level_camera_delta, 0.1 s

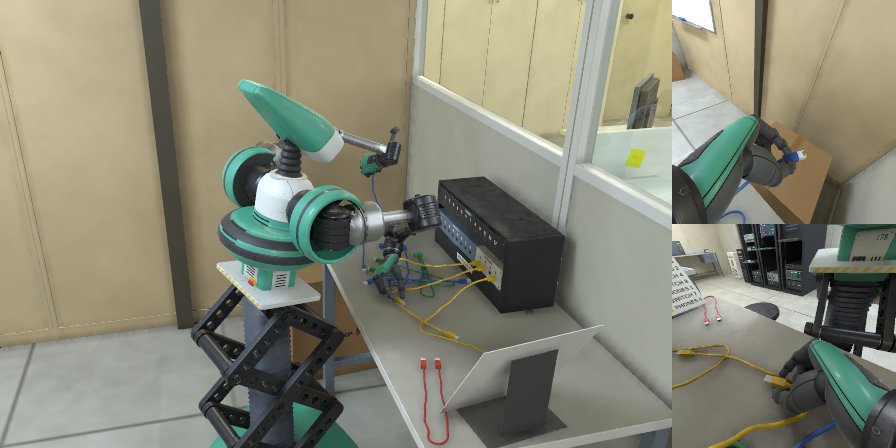R 191 999 1680, 37 76 -53, -80 -3 -61, 9, tips 15 30 124, 15 63 125, 7 44 74, -10 40 66, -21 39 60. L 150 784 2247, 25 69 68, 94 0 -34, 1, tips 18 -35 124, 19 -58 125, 7 -45 63, -10 -43 56, -22 -42 51. Base. Camera 1776, 0 41 91, 100 0 0

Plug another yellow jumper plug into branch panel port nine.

R500502500500500500501t500500500i500500500m500500500l500500500 L500500500500500500499t503477491i502522489m500500500r500501500l500500500 B500500500
